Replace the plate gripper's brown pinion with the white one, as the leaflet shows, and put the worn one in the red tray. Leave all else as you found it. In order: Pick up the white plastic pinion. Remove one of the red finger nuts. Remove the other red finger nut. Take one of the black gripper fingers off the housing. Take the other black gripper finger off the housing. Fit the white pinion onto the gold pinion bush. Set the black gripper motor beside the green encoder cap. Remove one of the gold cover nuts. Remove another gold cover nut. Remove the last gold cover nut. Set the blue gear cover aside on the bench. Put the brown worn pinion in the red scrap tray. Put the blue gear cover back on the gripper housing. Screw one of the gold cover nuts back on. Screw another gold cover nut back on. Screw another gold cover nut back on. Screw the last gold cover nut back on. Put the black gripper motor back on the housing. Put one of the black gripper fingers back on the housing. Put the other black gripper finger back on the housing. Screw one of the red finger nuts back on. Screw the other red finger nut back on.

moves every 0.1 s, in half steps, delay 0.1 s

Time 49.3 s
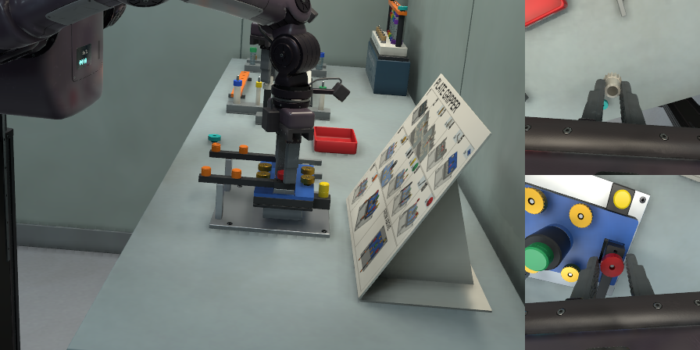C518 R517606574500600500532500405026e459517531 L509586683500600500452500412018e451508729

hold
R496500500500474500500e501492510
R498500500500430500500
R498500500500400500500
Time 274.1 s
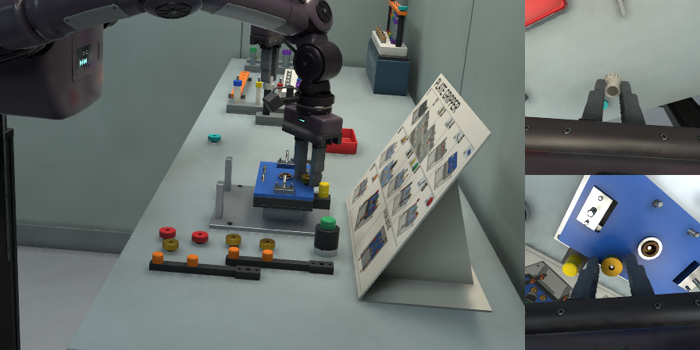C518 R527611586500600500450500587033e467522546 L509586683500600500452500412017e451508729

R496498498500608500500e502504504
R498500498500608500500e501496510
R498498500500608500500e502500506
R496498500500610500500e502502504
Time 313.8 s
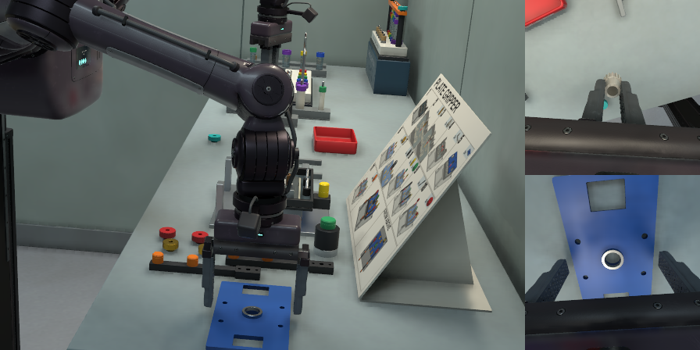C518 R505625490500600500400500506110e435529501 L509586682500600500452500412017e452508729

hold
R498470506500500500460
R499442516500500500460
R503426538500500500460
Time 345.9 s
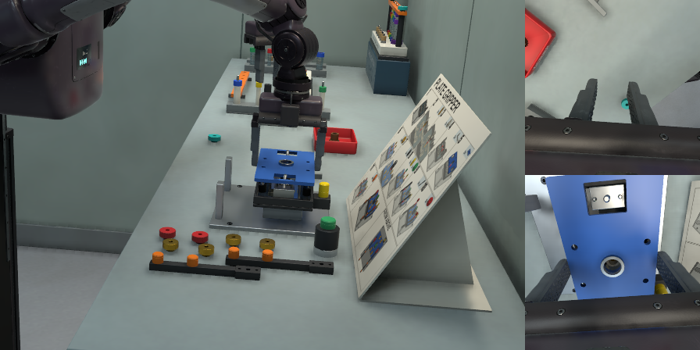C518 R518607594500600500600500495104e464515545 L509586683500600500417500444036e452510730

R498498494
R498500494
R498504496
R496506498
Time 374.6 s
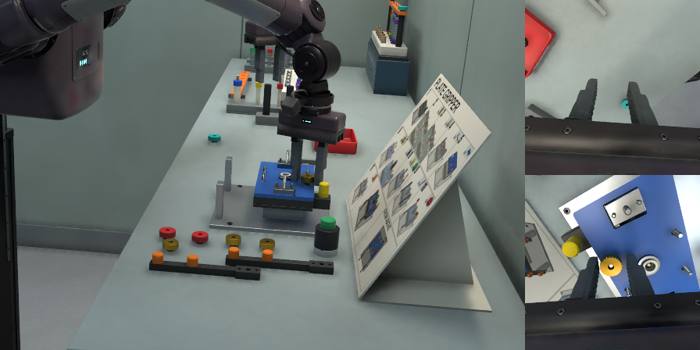C518 R527611586500600500405500532033e465515549 L509586683500600500417500444036e452510730

R498500500500392500500
R498500500500392500500
R496498498500416500500
R496498498500460500500
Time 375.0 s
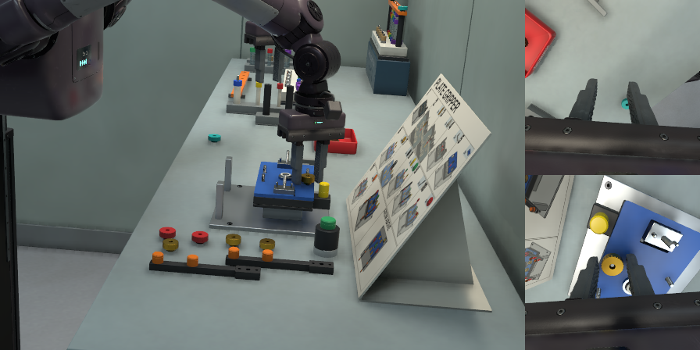C518 R527611586500600500411500453033e464513551 L509586683500600500417500444036e452510730

hold
hold
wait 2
R496498498500500500467
hold
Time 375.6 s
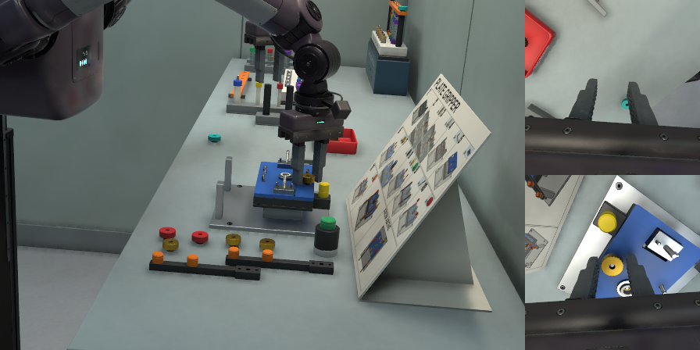C518 R527611586500600500416500445033e464512552 L509586683500600500417500444036e452510730

hold
hold
hold
hold
hold
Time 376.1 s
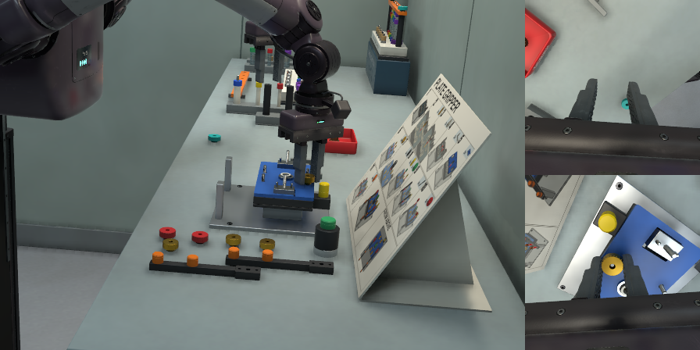C518 R527611586500600500416500445024e463511552 L509586683500600500417500444036e452510730

hold
R496498498500526500500
R496498498502570500500
R496498498502600500500
R496498498500608500500
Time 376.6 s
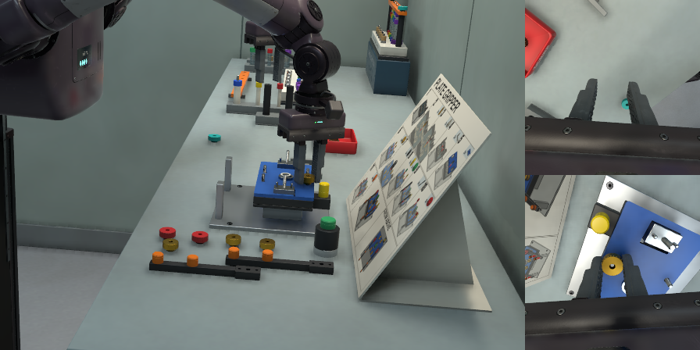C518 R527611586500600500406500467023e464513550 L509586683500600500417500444036e452510730

R496498498500610500500
R494498498500610500500
R494498498500610500500
R494498498500610500500
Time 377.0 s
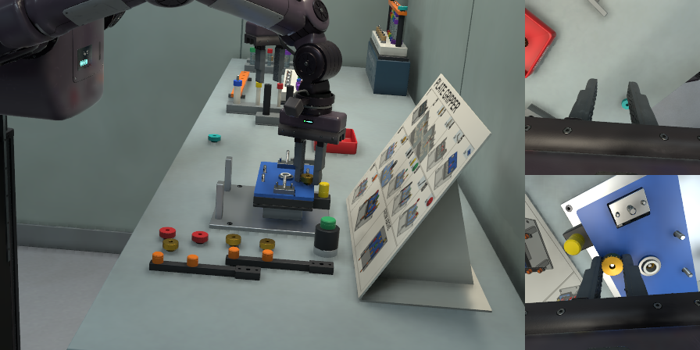C518 R528611586500600500412500548023e466519547 L509586683500600500417500444036e452510730

R494498498500610500500e506516500
R492498499502610500500e502500504
R492498499502610500500e504502506
R492498499500608502500e503504508
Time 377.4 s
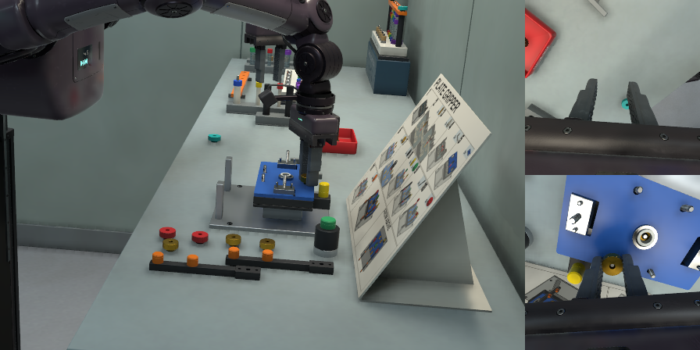C518 R528611586501600500477500597023e467522545 L509586683500600500417500444036e452510730

R492498501502608502500e504506506
R492498501502610500500e504504506
R492498501502610500500e503502508
R492498501502608500500e505504508
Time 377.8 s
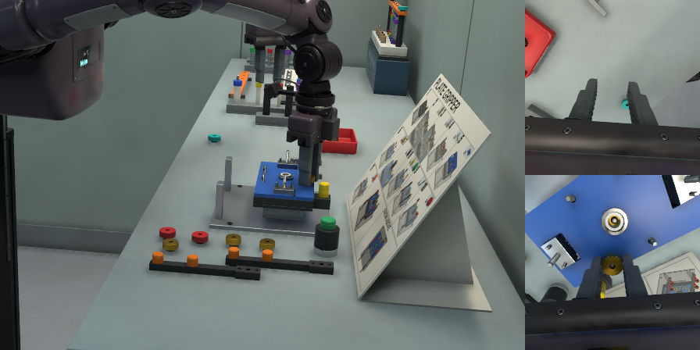C518 R528611586501600500557500582023e467522545 L509586682500600500417500444036e452510730

R494498502502608500500e506506506
R494500504502610500500e504504506
R494500504502610500500e503502508
R494500504502608500500e504504506
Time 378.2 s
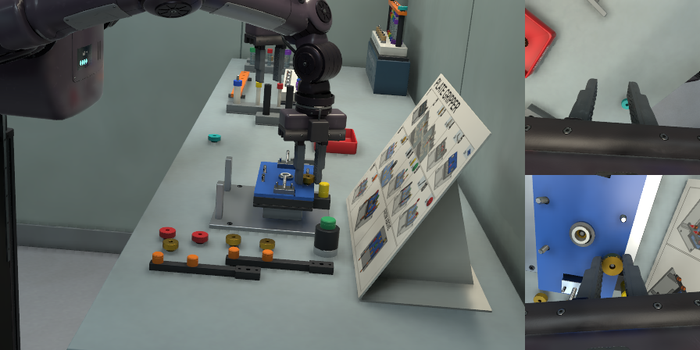C518 R528611585500600500599500513023e467522545 L509586682500600500417500444036e452510730

R496500504502608500500e504504506
R496500504502610500500e504508504
R496500504502610500500e504506504
R498500502502608500500e502500506
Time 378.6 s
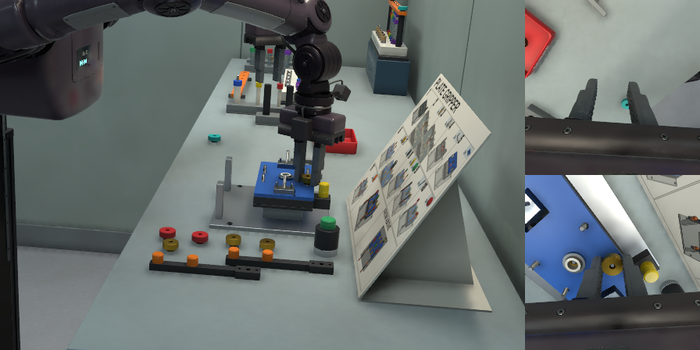C518 R527611585500600500576500435023e467522545 L509586682500600500417500444036e452510730

R498500502502608500500
R498500502502608500500e504508502
R498500502502584498500
R498500500500540498500
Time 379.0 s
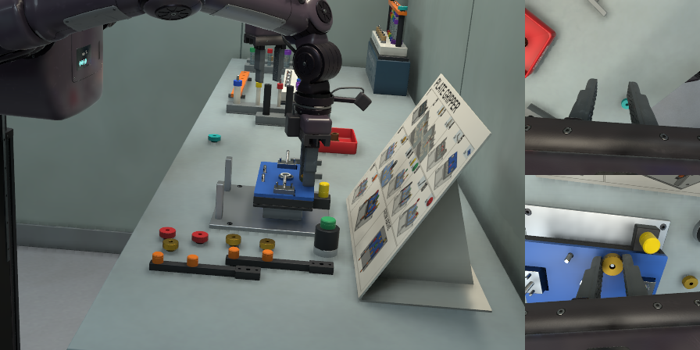C518 R527611586500600500503500400023e467523545 L509586682500600500417500444036e452510730

hold
hold
R498500500502498500514
R498500500502498500510
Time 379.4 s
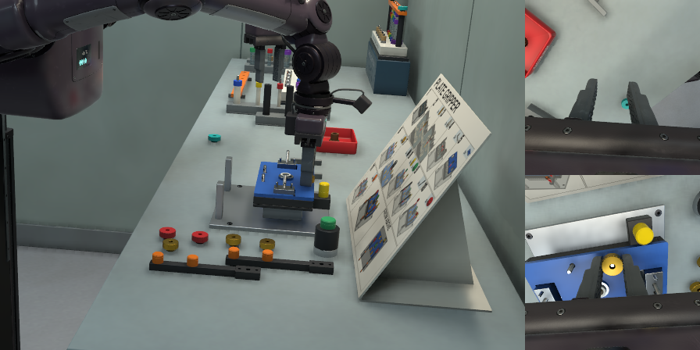C518 R527611586500600500486500401023e467523545 L509586683500600500417500444036e452510730

hold
hold
R498498498500494500500
R496498498500454500500e497486512
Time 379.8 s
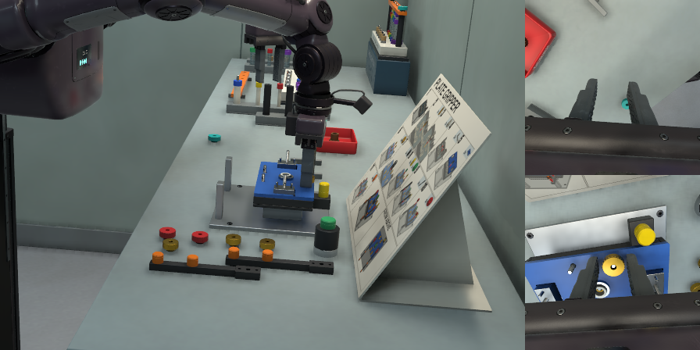C518 R527611586500600500487500401033e467523545 L509586683500600500417500444036e452510730

R496498498500412498500
R496496500500394498500
R498498498500392500500e497478520
R498498498500392500500
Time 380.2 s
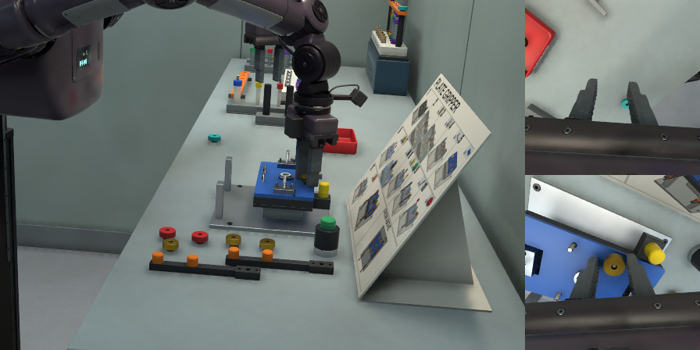C518 R527611586500600500550500413033e466519547 L509586683500600500417500444036e452510730

R498498498500392500500e499490514
R496498498500392500500e502502506
R498498498500392498500e504506502
R498498498500392498500e504504504
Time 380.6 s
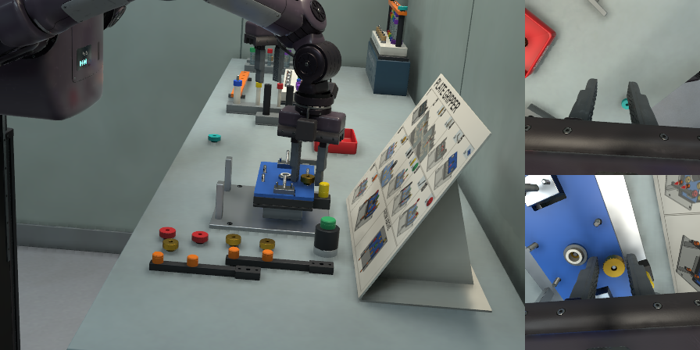C518 R527611586500600500598500479033e465516549 L509586683500600500417500444036e452510730

R496500498500392500500e503502508
R496500500500390500500e504504506
R498498500500390500500e504506504
R498498498500392500500e502504504
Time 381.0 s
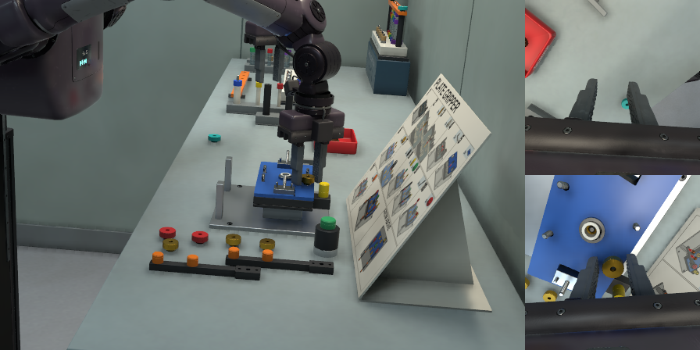C518 R527611586500600500581500558033e465516549 L509586683500600500417500444036e452510730

R498500498500392498500e502502504
R496498498500392498500e502502504
R496498498500392500500e504504504
R496498498500390500500e504504506
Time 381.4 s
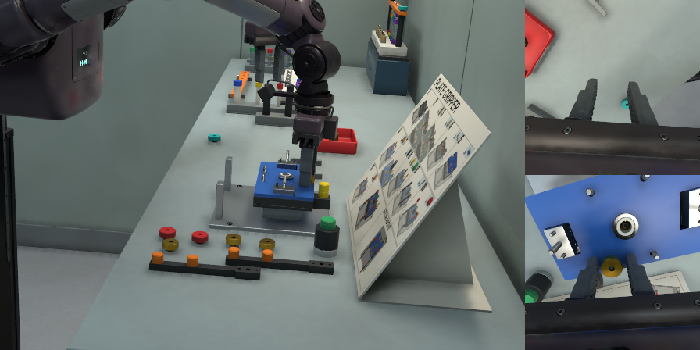C518 R527611586500600500512500599033e465516549 L509586683500600500417500444036e452510730

R498500498500390500500e504504506
R498500498500392500500e504506504
R496498500500392500500e504504504
R496498498500392500500e502502504
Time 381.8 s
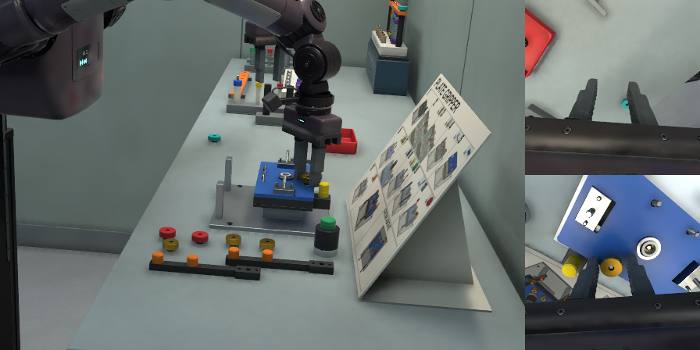C518 R527611586500600500434500575033e465516549 L509586683500600500417500444036e452510730

R498498498500392500500e502502506
R498500498500390500500e502504504
R498498500500390500500e504506504
R496498500500392500500
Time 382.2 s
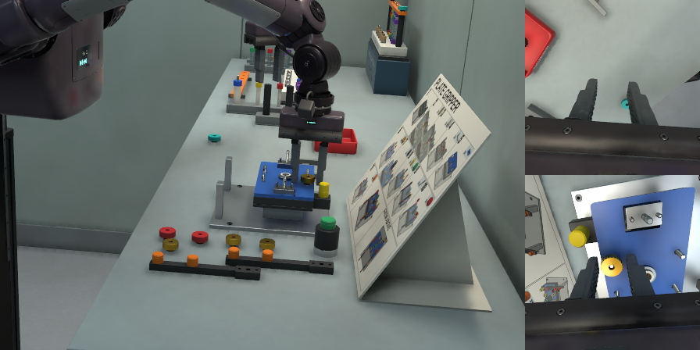C518 R527611586500600500400500502033e465516549 L509586683500600500417500444036e452510730

R496500498500400500500
R496498498500436500500
hold
R498500498502498500500
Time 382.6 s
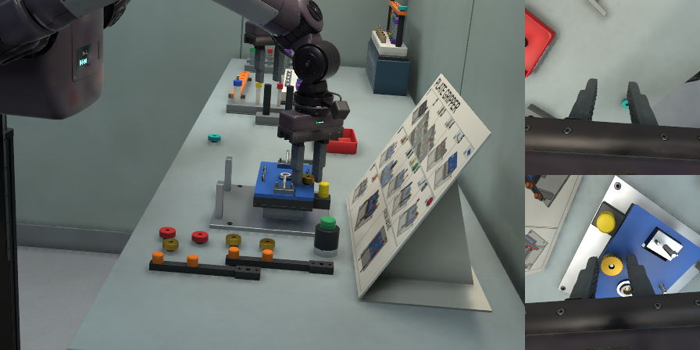C518 R527611586500600500416500445033e464513551 L509586683500600500417500444036e452510730

R498500498
R498498498500500500467
R498498500
hold
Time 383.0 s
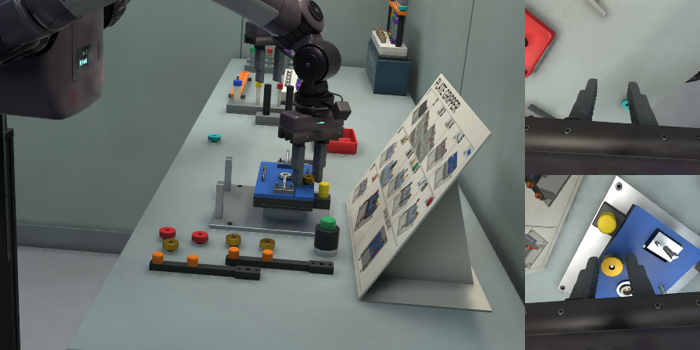C518 R527611586500600500416500445033e464513550 L509586682500600500417500444036e452510730

hold
R496500498500508500500
R496500498500548500500
R496500500500588500500
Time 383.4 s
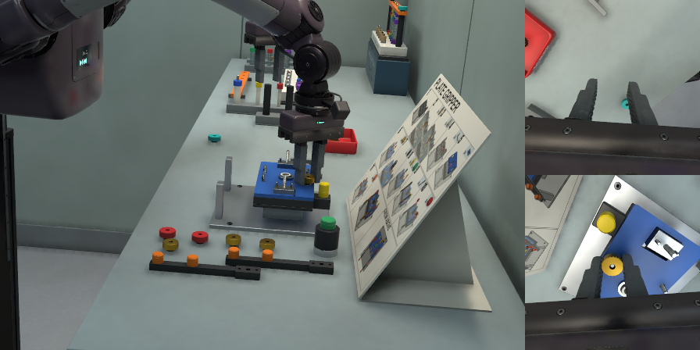C518 R527611586500600500413500451024e464513551 L509586683500600500417500444036e452510730

R496500498500606500500
R496500498502608500500
R496500498502610500500
R494500500500610500500
